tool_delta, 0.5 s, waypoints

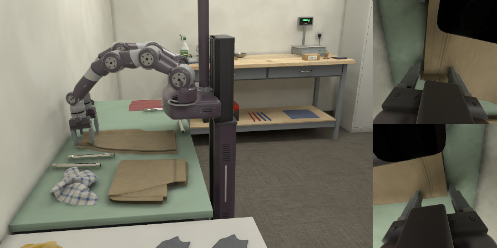R -523 581 1628, 6 100 0, -99 6 -8, 71. L -511 589 1497, 8 100 0, 99 -8 8, 70. Base. Camera 759, -1 32 95, 100 2 0

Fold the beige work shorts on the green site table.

R500501511500501500500 L500500510500500501500 B500500500
